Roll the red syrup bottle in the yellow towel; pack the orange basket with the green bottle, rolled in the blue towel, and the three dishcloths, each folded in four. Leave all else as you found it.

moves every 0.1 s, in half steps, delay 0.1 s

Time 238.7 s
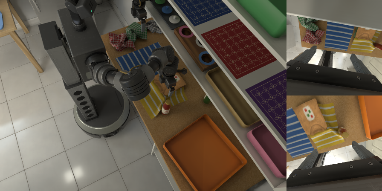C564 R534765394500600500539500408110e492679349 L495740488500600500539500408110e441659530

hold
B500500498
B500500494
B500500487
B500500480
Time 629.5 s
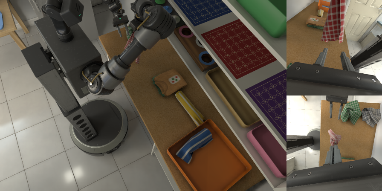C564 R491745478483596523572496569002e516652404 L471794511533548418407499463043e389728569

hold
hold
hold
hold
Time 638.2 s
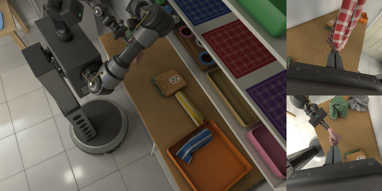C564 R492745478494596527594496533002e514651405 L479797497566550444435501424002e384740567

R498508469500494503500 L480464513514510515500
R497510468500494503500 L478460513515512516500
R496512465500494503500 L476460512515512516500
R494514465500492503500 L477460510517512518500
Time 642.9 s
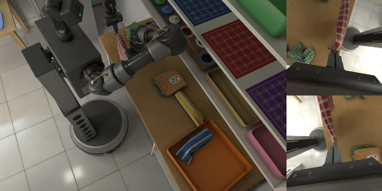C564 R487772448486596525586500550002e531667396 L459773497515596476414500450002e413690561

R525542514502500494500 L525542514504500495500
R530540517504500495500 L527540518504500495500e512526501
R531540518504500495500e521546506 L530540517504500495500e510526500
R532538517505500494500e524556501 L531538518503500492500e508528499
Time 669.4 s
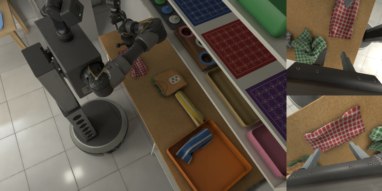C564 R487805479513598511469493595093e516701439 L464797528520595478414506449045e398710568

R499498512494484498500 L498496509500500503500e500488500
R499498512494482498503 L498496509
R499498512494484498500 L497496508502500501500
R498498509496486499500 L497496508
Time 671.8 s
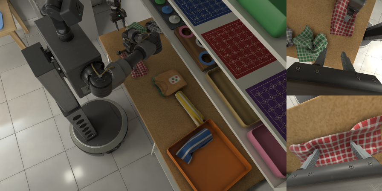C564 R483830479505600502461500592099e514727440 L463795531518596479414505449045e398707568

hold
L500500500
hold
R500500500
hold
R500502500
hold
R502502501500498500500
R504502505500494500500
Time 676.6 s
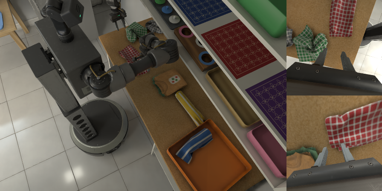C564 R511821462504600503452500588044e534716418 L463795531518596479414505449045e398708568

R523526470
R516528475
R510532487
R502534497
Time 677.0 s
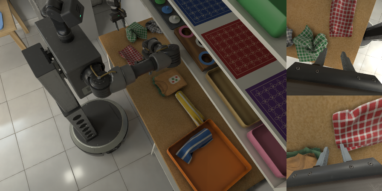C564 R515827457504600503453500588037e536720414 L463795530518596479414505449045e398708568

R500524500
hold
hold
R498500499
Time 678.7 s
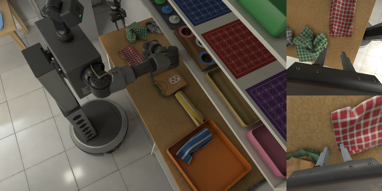C564 R515830459504600503453500588037e535723415 L463795531518596479414505449045e398708568

R507502510
R506502512
R504502511
R507502510
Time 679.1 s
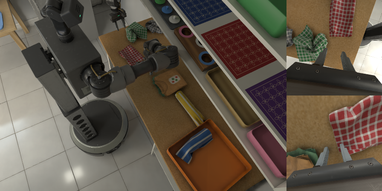C564 R516830461504600503453500588037e535723416 L463795531518596479414505449045e398708568

R507502510
R506502509
R502502507
R502502504
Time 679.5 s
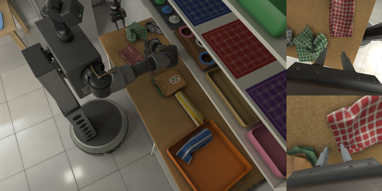C564 R517830462504600503453500588037e534723417 L463795531518596479414505449045e398708568

hold
hold
R502490501
R502478501500500500505
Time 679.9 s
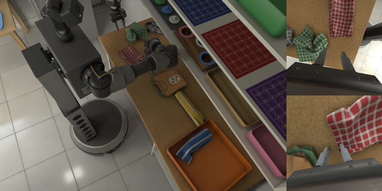C564 R517830463504600503453500588037e534723417 L463795531518596479414505449045e398708568

R498466503498498499500
R490462507498496499517
R470462523500492497500
R454468538501490498510
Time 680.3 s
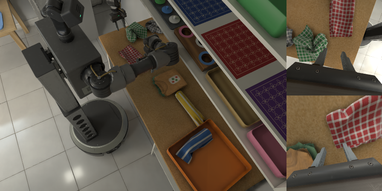C564 R516823464505600502452500588054e534719417 L463795531518596479414505449045e398708568

R442480547500490500500
R440490550500490500508
R441498548500492500500
R444500545500494500508
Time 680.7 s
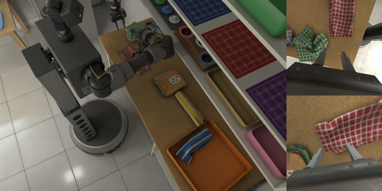C564 R504820474505600503445500584072e526717429 L463795531518596479414505449045e398708568

R445502543500494500500e455504554
R445502543500492500507e452502554
R449504541
R452504537500494500503
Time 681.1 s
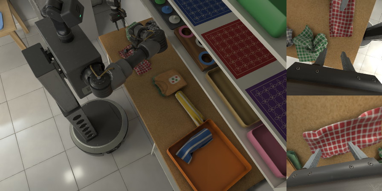C564 R493820483505600503442501581087e517718438 L463795531518596479414505449045e398708568

R461504528
R473502520500496500500
R487502510
hold
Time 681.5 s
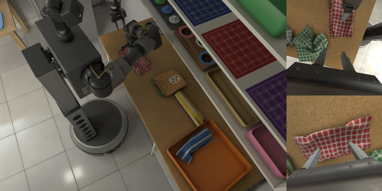C564 R487821488505600503440501580090e513719443 L463795531518596479414505449045e398708568

hold
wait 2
R502516497499498502500
R504530495500496503500
R505540494499496504500
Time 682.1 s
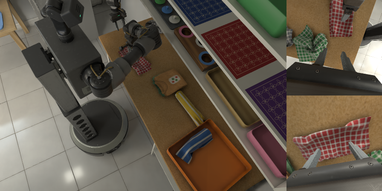C564 R487822488505600503439501579090e512720443 L463795531518596479414505449045e398708568

R506536495499496504500
R504524495e501524498
Re502514497
hold
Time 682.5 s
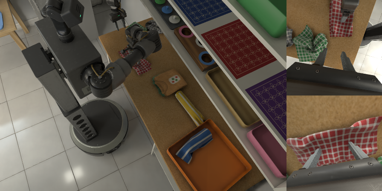C564 R488829487502600502437500578090e513726442 L463796531518596479414505449045e398708568

hold
R500500500
R500502500
R500504500
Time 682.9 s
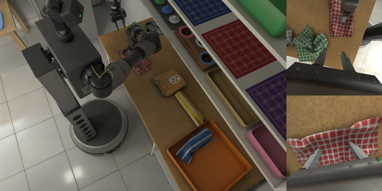C564 R488829487502600502437500578090e513726442 L463795531518596479414505449045e398708568

R500506500
R500506500
R500506500
R500506500
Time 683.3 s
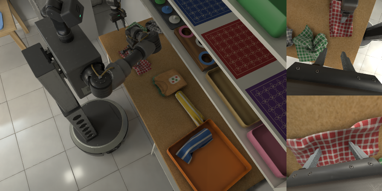C564 R488830487502600502437500578090e513727442 L463795531518596479414505449045e398708568

R500508500500500500492
hold
R500510500
hold
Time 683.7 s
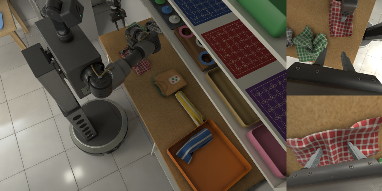C564 R488830487502600502437500578083e512727442 L463795531518596479414505449045e398708568

R500510500500500500491
hold
hold
hold
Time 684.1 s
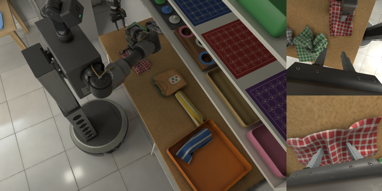C564 R488830487502600502437500578074e512727442 L463795530518596479414505449045e398708568

R501510498500500500492
hold
hold
hold
R501510498500500500490
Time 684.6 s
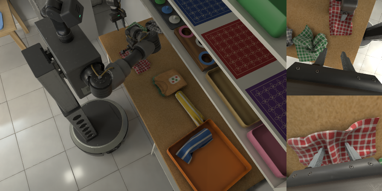C564 R488830487502600502437500578067e512727442 L463795531518596479414505449045e398708568

hold
hold
hold
R501510498500500500493
hold
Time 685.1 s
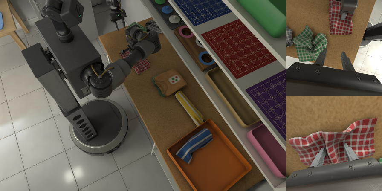C564 R488830487502600502437500578052e512727442 L463795531518596479414505449045e398708568

R501510498500500500497
hold
R501510498500500500493
hold
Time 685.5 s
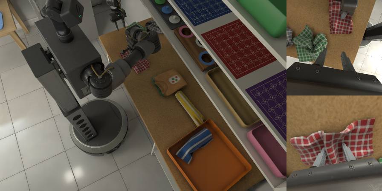C564 R488830487502600502437500578043e512727442 L463795531518596479414505449045e398708568

hold
hold
R501510498500500500490
hold
hold
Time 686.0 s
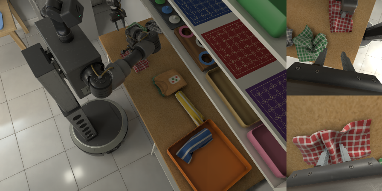C564 R488830487502600502437500577034e512727442 L463795531518596479414505449045e398708568

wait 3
R501510498500500500493
hold
R500510497500500500493
R500508497500500500497
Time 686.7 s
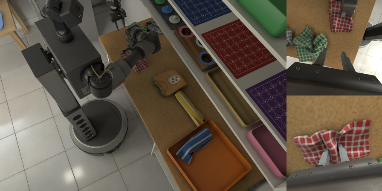C564 R488830487502600502437500577027e512727442 L463795531518596479414505449045e398708568

R501508498500500500490
hold
R500508500
hold
R500508500500500500495
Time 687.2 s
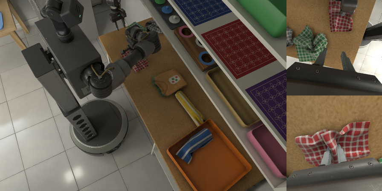C564 R488830487502600502437500577018e512727442 L463795530518596479414505449045e398708568

hold
hold
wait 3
R500508500500500500493
R500506500500500500493
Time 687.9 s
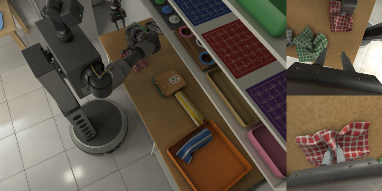C564 R488830487502600502437500577014e512727442 L463795531518596479414505449045e398708568

R498506499500500500495
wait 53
R500502500
R500494500
R500486500
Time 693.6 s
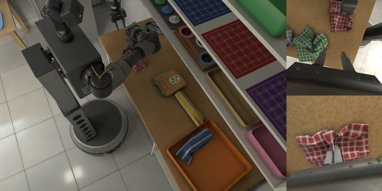C564 R488830487502600502436500577004e512727442 L463795531518596479414505449045e398708568

R500476497
R500470497
R500466500
R500466500
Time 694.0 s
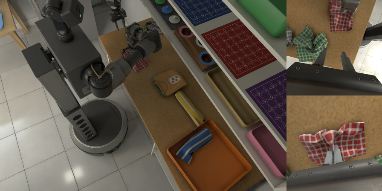C564 R488826487502600502437500577004e513724442 L463795531518596479414505449045e398708568

R502466501
R500470500
R500474500
R501478498
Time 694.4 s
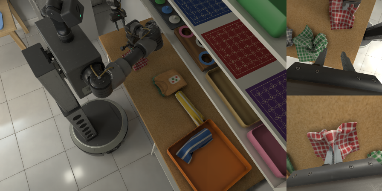C564 R488819487502600502437500577004e514719441 L463795531518596479414505449045e398708568

R500484497
hold
R500498500
hold
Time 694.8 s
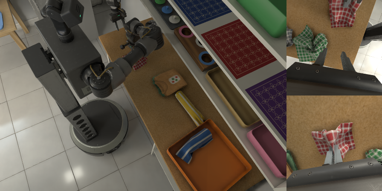C564 R488816487502600502436500577004e515717441 L463795531518596479414505449045e398708568

hold
hold
R500488500
R500474500500502500500
R500458500
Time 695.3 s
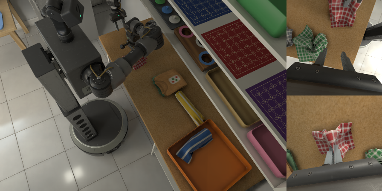C564 R488813487502600502437500578004e515715441 L463795531518596479414505449045e398708568

R501448498
R501440498500502500500
R501440498
R502444497501502498500
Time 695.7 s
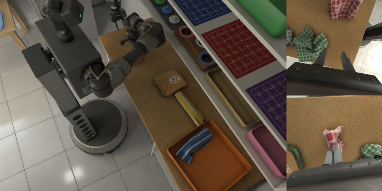C564 R488802487502600502438500578004e516707439 L463795531518596479414505449045e398708568

R505450494501502498500e507458488
R513458482501502498500e516462479
R523462472501502498500e522464471
R532470464501502498500
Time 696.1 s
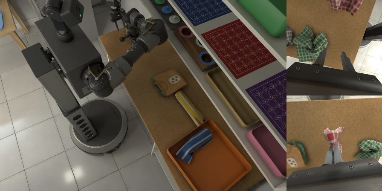C564 R490794484504600503439500579004e518701437 L463795531518596479414505449045e398708568

R533476460501502498500
R529482464501502498500
R520490473
R511496486500500497500
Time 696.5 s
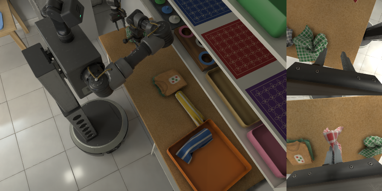C564 R496790477505600504440499580004e524697429 L463795531518596479414505449045e398708568

hold
hold
R500500500
hold
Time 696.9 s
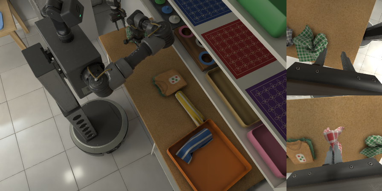C564 R497789476506600504440500580004e525696428 L463795531518596479414505449045e398708568

hold
hold
R501500498
hold
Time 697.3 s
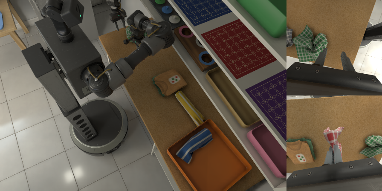C564 R497789476506600504440500580004e525696428 L463795531518596479414505449045e398708568

hold
hold
hold
hold
R506498492
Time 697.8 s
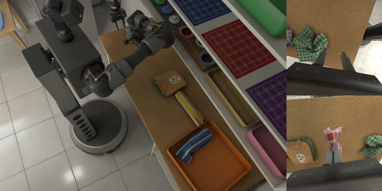C564 R497789476506600504440500580004e525696428 L463795531518596479414505449045e398708568

R514496481
R525494466
R532492457
R538490446501500498500
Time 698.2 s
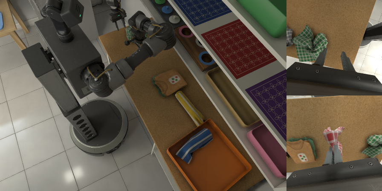C564 R500789471506600504440500580004e529695422 L463795531518596479414505449045e398708568

R542492441
R541494438501498498500
R543496437
R541498436500496497500e529490434
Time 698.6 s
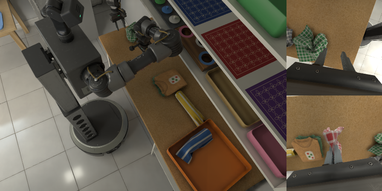C564 R509787460507600505439500579004e536694409 L463795531518596479414505449045e398708568

R539500434500494497500e525488434
R539498434500492497500e525494431
R539498434500492497500e525502426
R539500434500492497500e521500426
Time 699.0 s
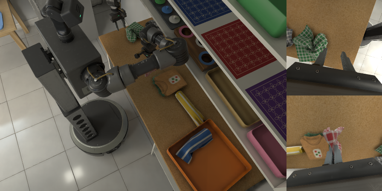C564 R517787447508599506436501577004e541693395 L463795531518596479414505449045e398708568

R538502433500492497500e519498422
R538500433500492497500
R537498435500492497500
R537498435500494497500
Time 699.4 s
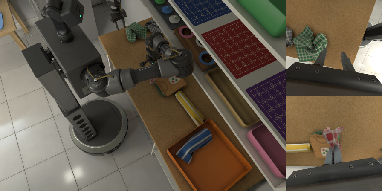C564 R523787435510599506432502573004e544693383 L463795531518596479414505449045e398708568

R535498434500494497500
R535500434500492497500
R535500431500492497500
R535500431500490497500e493504412
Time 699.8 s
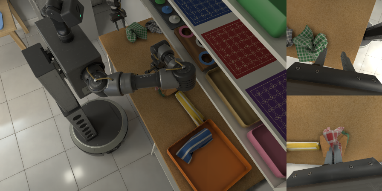C564 R531787422511599507429503570004e545694367 L463795531518596479414505449045e398708568

R533498432499490494500e491504416
R535498434498488493500e489506419
R536498432499488492500e484510415
R533498432499486492500e479510414
